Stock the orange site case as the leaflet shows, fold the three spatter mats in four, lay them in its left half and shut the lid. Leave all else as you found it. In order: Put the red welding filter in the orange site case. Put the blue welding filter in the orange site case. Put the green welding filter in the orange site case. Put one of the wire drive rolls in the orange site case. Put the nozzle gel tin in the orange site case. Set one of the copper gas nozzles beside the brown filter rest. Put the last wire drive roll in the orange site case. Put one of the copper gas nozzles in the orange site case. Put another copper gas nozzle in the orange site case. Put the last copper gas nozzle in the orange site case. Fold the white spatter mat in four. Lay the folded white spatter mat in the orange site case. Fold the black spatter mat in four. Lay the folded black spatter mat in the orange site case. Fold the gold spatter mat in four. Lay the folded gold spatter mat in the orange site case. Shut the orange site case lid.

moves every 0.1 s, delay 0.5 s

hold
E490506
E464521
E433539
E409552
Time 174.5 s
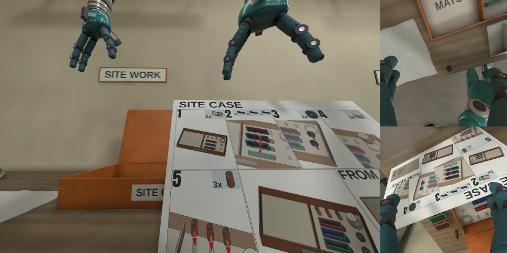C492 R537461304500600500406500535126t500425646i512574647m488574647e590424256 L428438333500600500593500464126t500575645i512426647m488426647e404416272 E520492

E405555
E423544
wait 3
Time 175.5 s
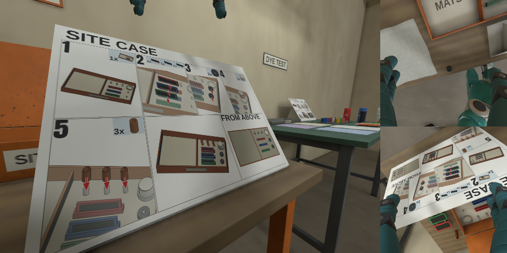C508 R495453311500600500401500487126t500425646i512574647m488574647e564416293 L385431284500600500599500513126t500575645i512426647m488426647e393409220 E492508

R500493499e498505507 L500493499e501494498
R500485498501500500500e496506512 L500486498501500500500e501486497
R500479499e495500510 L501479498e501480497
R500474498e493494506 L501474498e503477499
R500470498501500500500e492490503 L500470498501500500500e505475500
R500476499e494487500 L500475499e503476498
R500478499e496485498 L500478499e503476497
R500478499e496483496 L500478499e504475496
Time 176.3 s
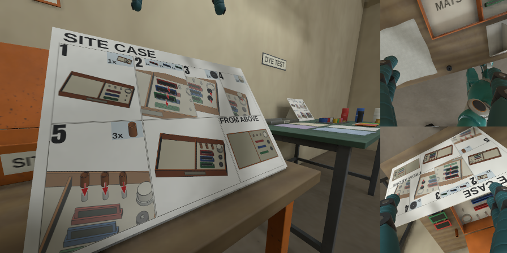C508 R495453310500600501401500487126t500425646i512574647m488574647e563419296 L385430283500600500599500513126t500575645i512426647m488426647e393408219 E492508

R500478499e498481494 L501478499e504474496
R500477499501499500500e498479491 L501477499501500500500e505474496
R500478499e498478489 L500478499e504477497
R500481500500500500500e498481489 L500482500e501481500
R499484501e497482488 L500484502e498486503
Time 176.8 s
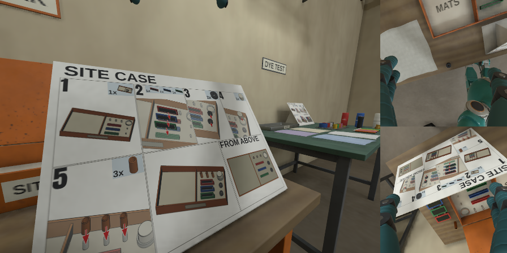C508 R496451307500600502401500487126t500425646i512574647m488574647e560427295 L385429280500600502599500513126t500575645i512426647m488426647e396409216 E492508

R499487502499500500500e497484486 L500486502500500500500e498489504
R499494504498500500500e496487485 L500486497501500500500e500488496
R500502506498500500500e497495491 L500491496e501491493
R500505503
hold
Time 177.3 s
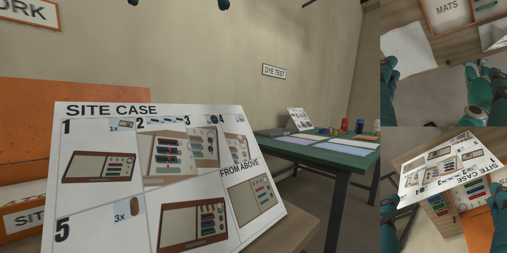C508 R496454305500600503401500486126t500425646i512574647m488574647e559430288 L386431278500600503599500513126t500575645i512426647m488426647e398410213 E492508

hold
hold
E501501
R500498499 E514504
E541510
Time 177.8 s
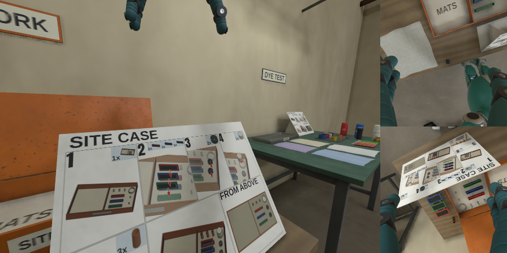C508 R496464307500600500401500487126t500425646i512574647m488574647e557438283 L386438277500600503599500513126t500575645i512426647m488426647e398417213 E492508

E575517
E607524
E627529
E633530
E624528
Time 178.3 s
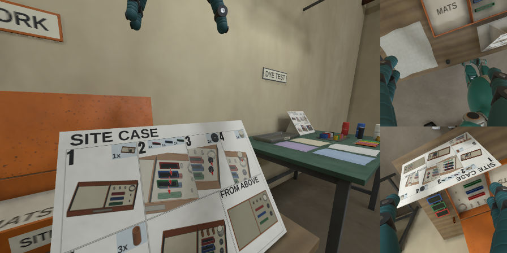C508 R496462306500600500401500487126t500425646i512574647m488574647e558437283 L386437277500600503599500513126t500575645i512426647m488426647e398417213 E492508

E601523
E566515
hold
hold
hold
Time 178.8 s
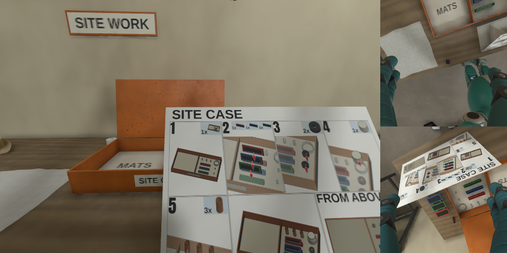C516 R540459296500600501409500541126t500425646i512574647m488574647e580434243 L431433328502600503591500459126t500575645i512426647m488426647e408413267 E524515

hold
hold
hold
hold
E508502
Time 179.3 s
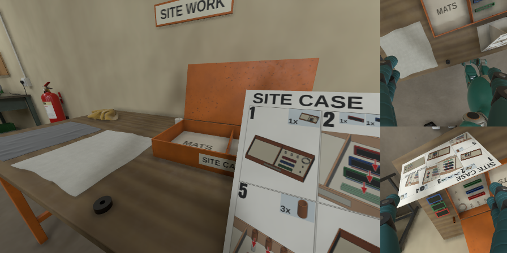C520 R563457277500600501429500570126t500425646i512574647m488574647e582432213 L473431346503600502571500429126t500575645i512426647m488426647e429411297 E545520

E521506
E529509
E525508
hold
hold
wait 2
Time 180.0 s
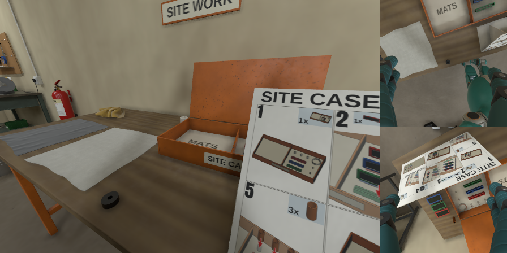C521 R565456274500600501432500573126t500425646i512574647m488574647e582431210 L477431346503600502568500427126t500575645i512426647m488426647e432411299 E547520

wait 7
E499500
E489500
E467501
E436502
E405503
E377505
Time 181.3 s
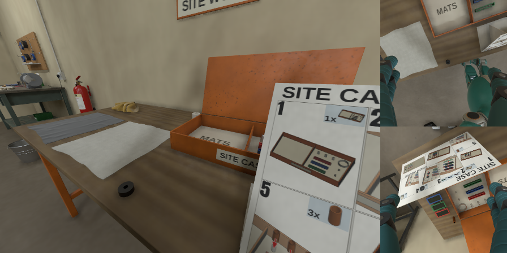C522 R569456268500600501438500579126t500425646i512574647m488574647e580431203 L488430348503600502562500421126t500575645i512426647m488426647e439410305 E552522

E357505
E346506
E344506
E352506
E369505
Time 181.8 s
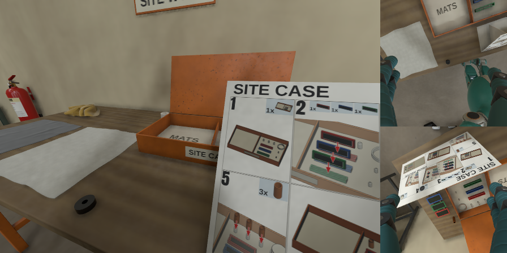C523 R554455287500600501418500558126t500425646i512574647m488574647e583430227 L453430340502600503581500442126t500575645i512426647m488426647e418410284 E535523

E395504
E427502
hold
hold
hold
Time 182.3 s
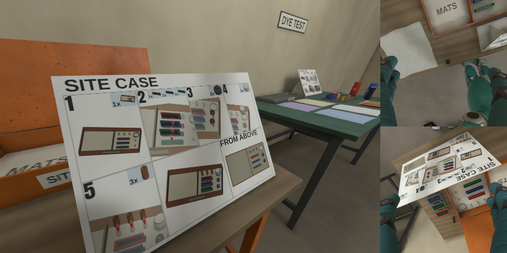C525 R490454307500600501402500480126t500425646i512574647m488574647e554430286 L383429270500600504598500519126t500575645i512426647m488426647e399409206 E489524

hold
hold
hold
hold
E505505
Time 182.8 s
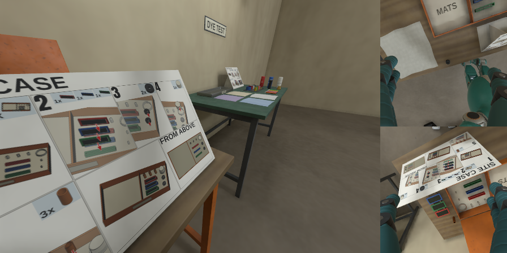C525 R465454300499600500413500450126t500425646i512574647m488574647e531429300 L374429231499600503587500549126t500575645i512426647m488426647e409409176 E470525

E526521
E557546
E590572
E611590
E616594
E601582
E571557
hold
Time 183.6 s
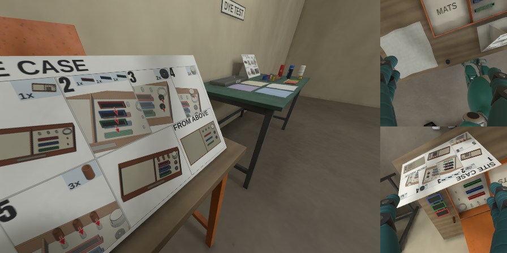C532 R475451304500600501407500463126t500425646i512574647m488574647e541426296 L376426249499600503593500537126t500575645i512426647m488426647e404406189 E478531

hold
hold
hold
hold
hold
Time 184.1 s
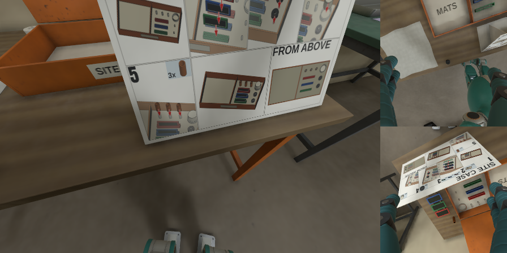C556 R519441311500600501401500514126t500425646i512574647m488574647e572416271 L405416313501600503599500485126t500575645i512426647m488426647e399396248 E508556

hold
E498491
E493467
E487434
E481401
E477378
E475368
E476373
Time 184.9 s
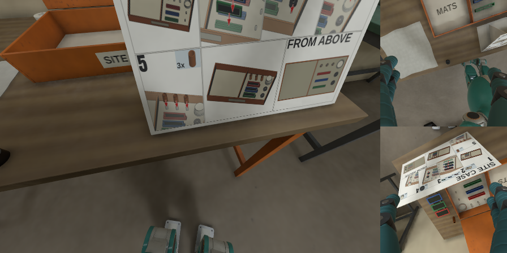C557 R521441311500600501402500517126t500425646i512574647m488574647e573416269 L408415316501600503598500482126t500575645i512426647m488426647e400395251 E510557

E479393
E486426
hold
hold
hold
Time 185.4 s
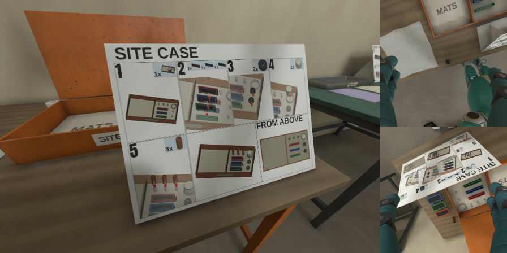C528 R514453306500600501400500508126t500425646i512574647m488574647e569428270 L400427300501600504600500492126t500575645i512426647m488426647e398407235 E504528

hold
hold
hold
hold
B502498503
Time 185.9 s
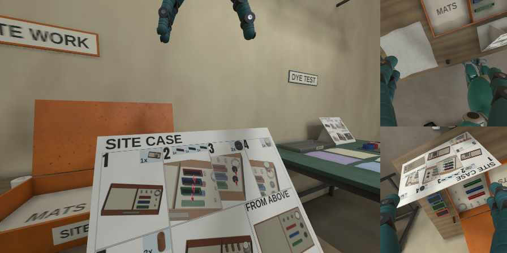C506 R507463306500600501400500500126t500425646i512574647m488574647e565439274 L395438292500600504600500499126t500575645i512426647m488426647e397418226 E500505

B509493512
B520487525
B530480537
B538475546
B543471553
B546469557
B546470558
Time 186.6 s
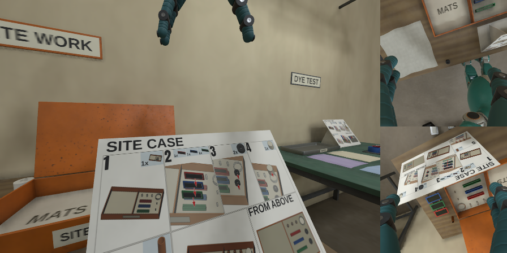C505 R507463306500600501400500500126t500425646i512574647m488574647e566439273 L394438292501600504600499499126t500575645i512426647m488426647e398418227 E500505

B544472555
B539474549
B532478540
B523485529
B512492516
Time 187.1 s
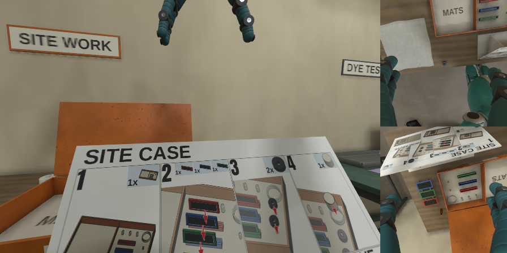C505 R507464306500600501400500500126t500425646i512574647m488574647e565439274 L395438292500600504600500499126t500575645i512426647m488426647e397418226 E500505

hold
hold
hold
hold
hold
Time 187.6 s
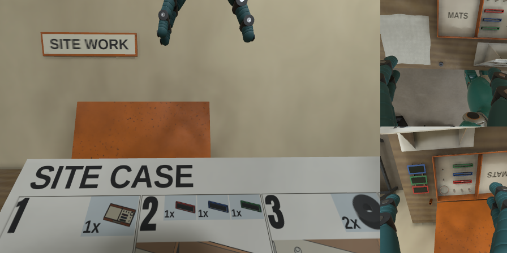C506 R507464306500600500400500500126t500425646i512574647m488574647e565439272 L395438292500600503600500499126t500575645i512426647m488426647e397418226 E500505

hold
hold
hold
hold
hold
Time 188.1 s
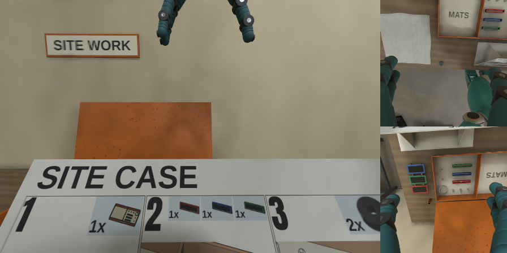C505 R507464306500600501400500500126t500425646i512574647m488574647e565439274 L395438292500600504600500499126t500575645i512426647m488426647e397418226 E500505

R504507504e506500499
R509515507e513499498
R515524512e519498496
R519531515e521499496
R520533517e520506499
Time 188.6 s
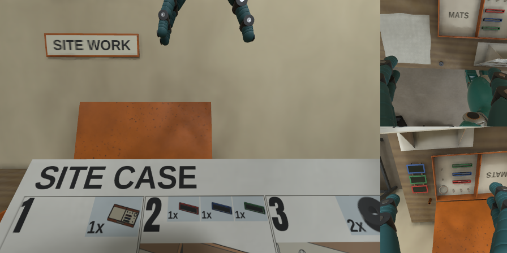C505 R507464306500600501400500500126t500425646i512574647m488574647e565439274 L395438292500600504600500499126t500575645i512426647m488426647e397418226 E500505

R520535517e518514503 L500500500
R520534517
R521533517
R520534516
R520534516
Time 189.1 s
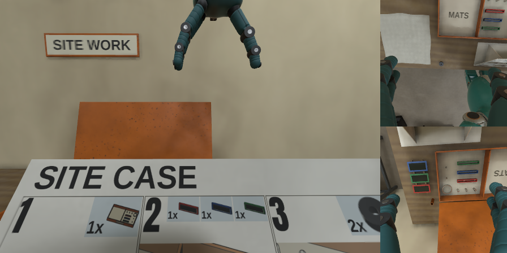C505 R514475312500600501400500500126t500425646i512574647m488574647e572438273 L395438292500600504600500499126t500575645i512426647m488426647e397418226 E500505

R520534517
R520534517
R520534517e509516501
R520534517e508515501
R520534517e507520502
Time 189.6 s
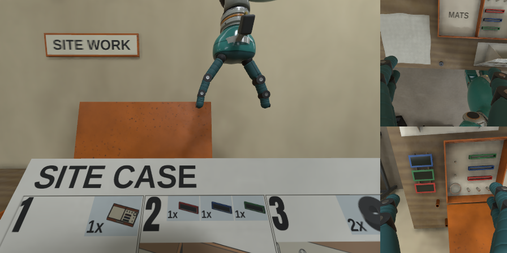C505 R525494321500600500400500500126t500425646i512574647m488574647e581447274 L395438292500600504600500499126t500575645i512426647m488426647e397418226 E500505

R520535517
R518534516
R516536515500500500500
R513538514
R510539513
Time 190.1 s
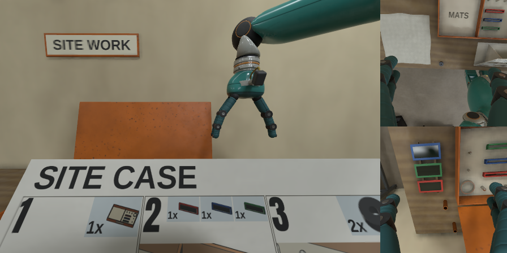C505 R536513330500600500400500500126t500425646i512574647m488574647e587457276 L395438292500600504600500499126t500575645i512426647m488426647e397418226 E500505

R508540513
R508539513
R507535511
R505529509
R504522507e493509502
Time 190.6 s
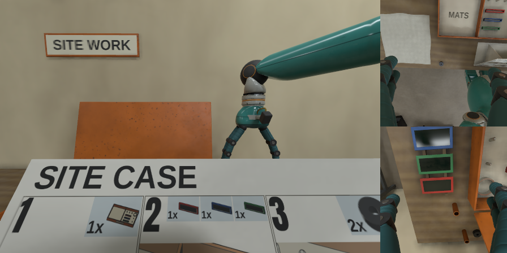C505 R545532338500600500400500500126t500425646i512574647m488574647e588469277 L395438292500600504600500499126t500575645i512426647m488426647e397418226 E500505

R503516505
R502508503
hold
hold
hold
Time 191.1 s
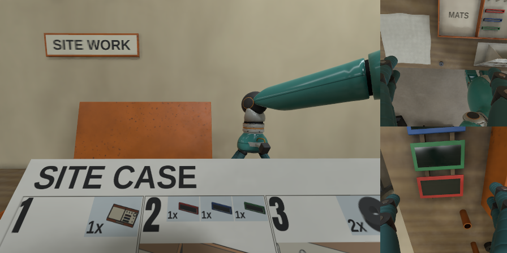C505 R549551344500600499400500500126t500425646i512574647m488574647e584480279 L395438292500600504600500499126t500575645i512426647m488426647e397418226 E500505

R500504502t500501500i500499500m500499500
R501509503
R501515504t500505502i500497501m500497501
R502518505500499500500t500502500i500498500m500498500
R502520504t500505502i500496502m500496502
R501519503t500500499i500499499m500499499
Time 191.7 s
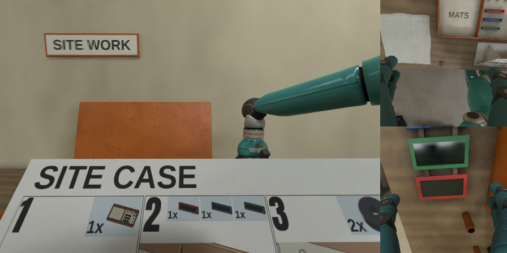C505 R550554345500600500400500500126t500425646i512574647m488574647e582482279 L395438292500600504600500499126t500575645i512426647m488426647e397418226 E500505

R500517502t500503501i500497501m500497501
R500515501t500510503i500492502m500492502
R500512500t500501500i500499500m500499500
R500508500t500505501i500497501m500497501
R501504500t500493497i500505498m500505498
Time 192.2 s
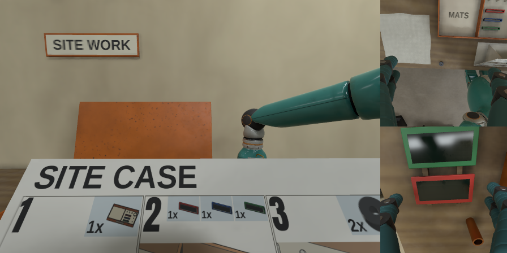C505 R551563347500600499400500499123t500430647i512570648m488570648e578487280 L395438292500600504600500499126t500575645i512426647m488426647e397418226 E500505

hold
hold
hold
R500502500t500500499
R500503501t500502500
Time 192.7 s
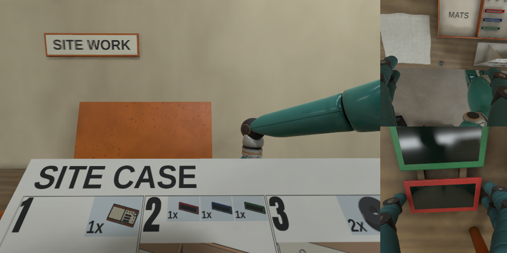C505 R550570347500600500400500499113t500435648i512566649m488566649e575492280 L395438292500600504600500499126t500575645i512426647m488426647e397418226 E500505

R500503501t500501500i500499500m500499500
R500502500
hold
hold
hold
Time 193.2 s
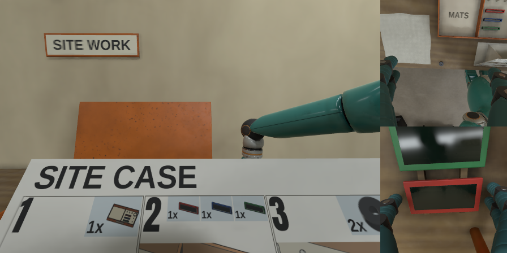C505 R551570347500600500400500499123t500429645i512570647m488570647e575492280 L395438292500600504600500499126t500575645i512426647m488426647e397418226 E500505

Rt500508500i500493500m500493500
Rt500512500i500489500m500489500
Rt500511500i500489500m500489500
Ri500496500m500492500
Rt500500502i500500501m500500501
Rt500505502i500497501m500497501
Rt500510503i500493502m500494502
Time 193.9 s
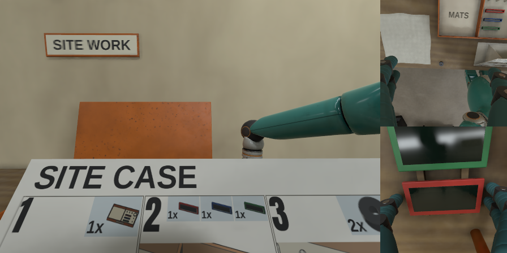C505 R551571347500600500400500499118t500432646i512567647m488567647e575493280 L395438292500600504600500499126t500575645i512426647m488426647e397418226 E500505

Ri500493501
Rt500511501i500491501m500491501
hold
hold
hold
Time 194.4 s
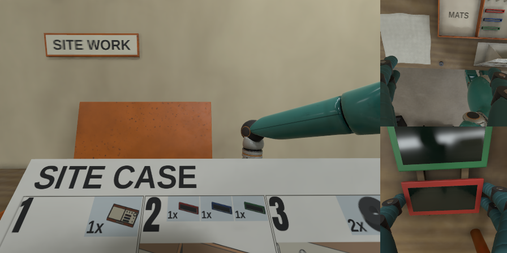C505 R551571347500600500400500499107t500437646i512561647m488561647e575493280 L395438292500600504600500499126t500575645i512426647m488426647e397418226 E500505

R500492499
R500483497
R499472495500499500500
R498465492500497500500e517476498
R496461490500495501500e518474497
R495463488500493501500e516477496
R493466487500492500500e513480496
R492467487500491500500e512480496
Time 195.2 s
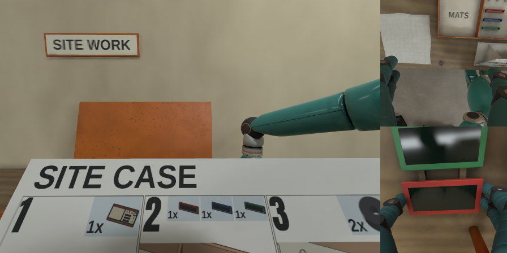C505 R551568347500600500400500499105t500438646i512560647m488560647e577491280 L395438292500600504600500499126t500575645i512426647m488426647e397418226 E500505

R491472487501491502500
R490477489502490503500
R489482491504489505500
R489487492505489506500
R489489492505489506500
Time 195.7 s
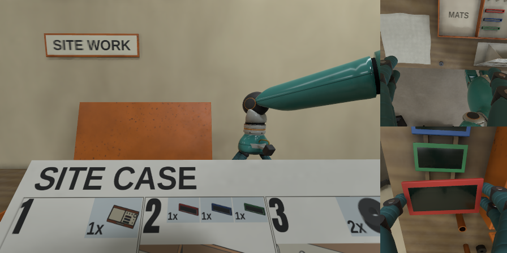C505 R549550342500600501400500490105t500438646i512560647m488560647e586479278 L395438292500600504600500499126t500575645i512426647m488426647e398418226 E500505

R488488492505489506500
R488488492505489506500
R489489492505489506500
R489489491506489506500
R488489492506489506500
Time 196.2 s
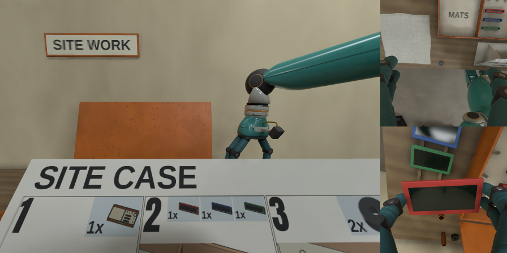C505 R543537336494600506404496472105t500438646i512560647m488560647e594473275 L395438292500600504600500499126t500575645i512426647m488426647e398418226 E500505

R488488492505489506500
R488488492505489506500
R489489492505489506500
R489489492505489506500e508497495
R488489493506489506500e507497495
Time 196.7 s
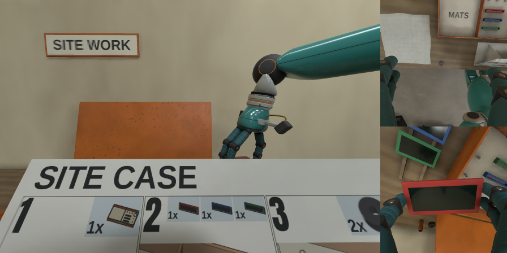C505 R536530332480597514414490450105t500438646i512560647m488560647e600472271 L395438292500600504600500499126t500575645i512426647m488426647e398418226 E500505

R488488493506489506500
R488488492505489506500
R489490492505489506500
R489489493506489506500
R489489493506489506500
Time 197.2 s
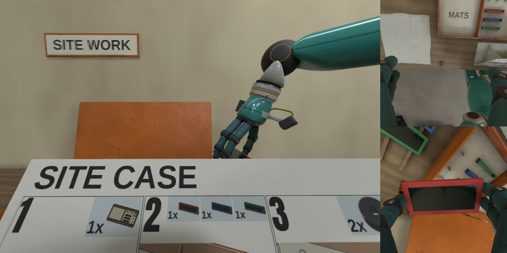C505 R529524327467592518428487432105t500438646i512560647m488560647e604471268 L395438292500600504600500499126t500575645i512426647m488426647e397418226 E500505

R488488493505489506500
R488489492505489506500
R488489492506489506500
R489488492506489506500
R489488493505489506500
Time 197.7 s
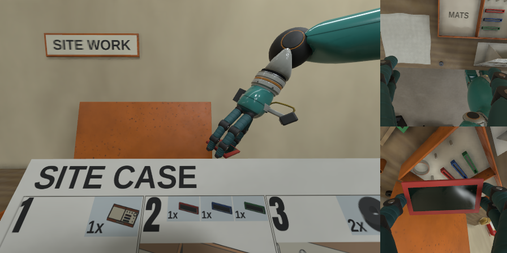C505 R522518324453586520445489417105t500438646i512560647m488560647e608472266 L395438292500600504600500499126t500575645i512426647m488426647e397418226 E500505

R488489493505490506500
R489491494505491505500
R491492494504492504500
R494494496503494504500
R496495497502495503500
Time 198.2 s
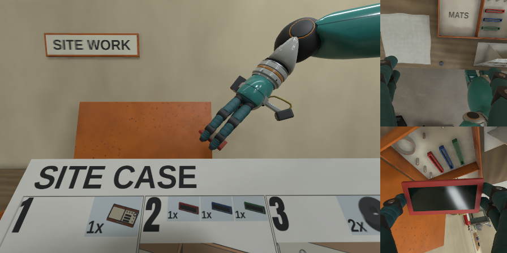C505 R515511319440578517465494407105t500438646i512560647m488560647e609475265 L395438292500600504600500499126t500575645i512426647m488426647e397418226 E500505

hold
R499499500
hold
hold
hold
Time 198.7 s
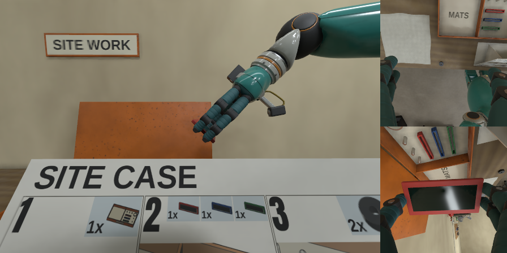C505 R510506316431572513480499402105t500438646i512560647m488560647e609477265 L395438292500600504600500499126t500575645i512426647m488426647e397418226 E500505

hold
L499498499501499500500
L497497497502497499500
L495495495503495498500
L494494494504494498500
L493493493504493498500
L493491492505492497500
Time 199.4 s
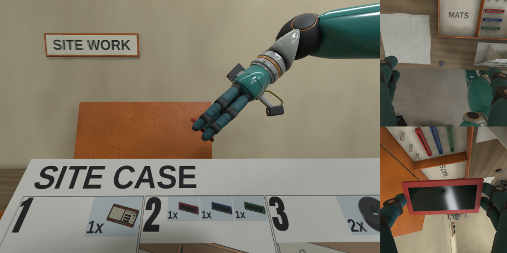C505 R509506316430571512483500402105t500438646i512560647m488560647e609478266 L395438292500600504600500499126t500575645i512426647m488426647e397418226 E500505

L491490490506491496500
L490491489507489495500
L489491488507488494500
L489491488507488493500e487505481
L490492488507487492500e486507480
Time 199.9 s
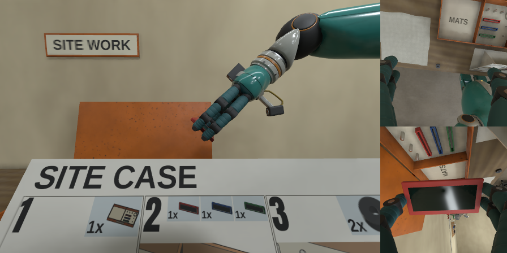C505 R509506316430571512483500402105t500438646i512560647m488560647e609478266 L392435290503600509600497508126t500575645i512426647m488426647e394418222 E500505

L490493488508486490500e483510481
Re501496499 L490494489508486489500
L492495490507487488500
R500499500501500500500 L494495490507487486500
L495497493506488485500
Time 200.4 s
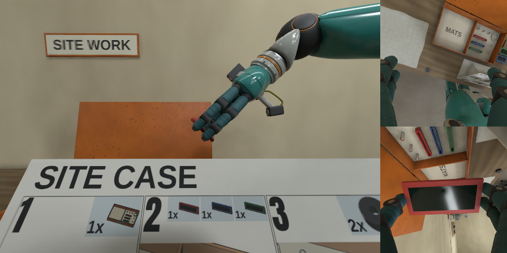C505 R509506316430571512483500402105t500438646i512560647m488560647e609478266 L386430284510596525594482529126t500575645i512426647m488426647e387420213 E500505

L498497495506489484500e482522493
L501498497505489483500e483523494
L504498499505490482500
L508498501504492482500
L512500504502495482500
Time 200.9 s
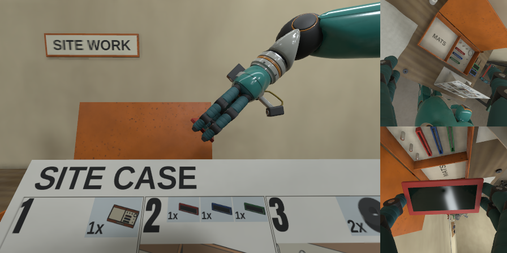C505 R509506316430571512483500402105t500438646i512560647m488560647e609477265 L383427279522589540579460546126t500575645i512426647m488426647e377429204 E500505

L515503507500498482500
L519507510498502483500e490524519
L524512515496506486500e493524527
L534520521494512488500e496524537
L539527525493517492500e499523542
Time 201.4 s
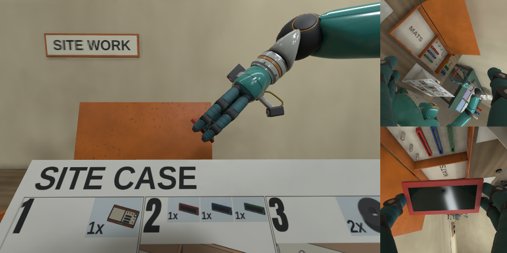C505 R509506316430571512483500402105t500438646i512560647m488560647e609477265 L386426279541573555549432554126t500575645i512426647m488426647e367442203 E500505

L542528523494520496500e504518541
R500497500 L546527522496521498500e508512539
L547531525496521499500e511511540
L548525525499520499500e514506538
L550526526500518499500e516505537
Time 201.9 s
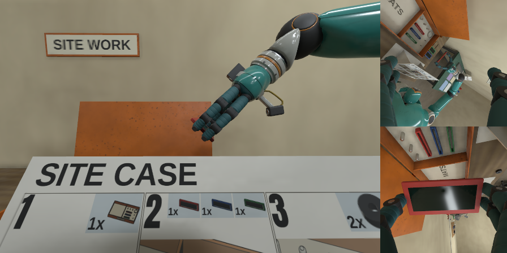C505 R509506316430571512483500402105t500438646i512560647m488560647e609476266 L400432287564563544536425555126t500575645i512426647m488426647e363454215 E500505

L551524525502517499500e518502533
L550526525503515499500e519501531
L549526525505513499500e519501528
L547528524505512500500e520501527
L545526521506511500500e520499524
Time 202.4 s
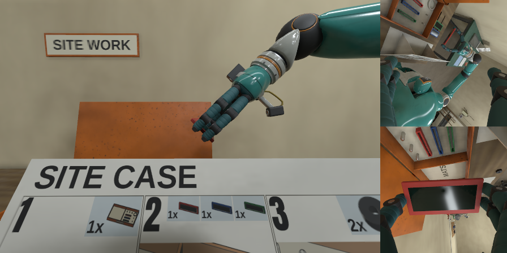C505 R509506316430571512483500402105t500438646i512560647m488560647e609477265 L426447299576563512554427542126t500575645i512426647m488426647e368462237 E500505

L543525518506509501500e520498521
L541526514506508501500e519497519
L538525512506508501500e518497516
L534524510506508502500e518497515
L530521508506507502500e517496513
